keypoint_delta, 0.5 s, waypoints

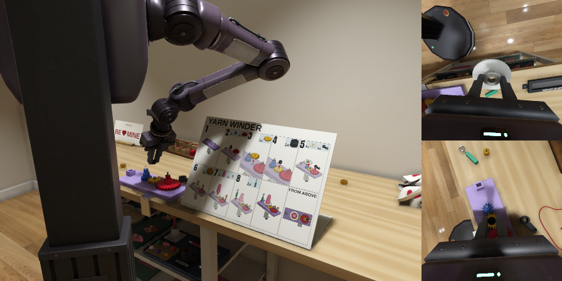R -208 371 1041, -29 88 36, 78 0 63, 17. L -515 348 1105, 0 100 0, -65 -1 76, 38. Base. Camera 482, 0 28 96, 100 2 0

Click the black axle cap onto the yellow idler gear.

R502528500504499506491499495 L500500500507500493495499509 B500500500
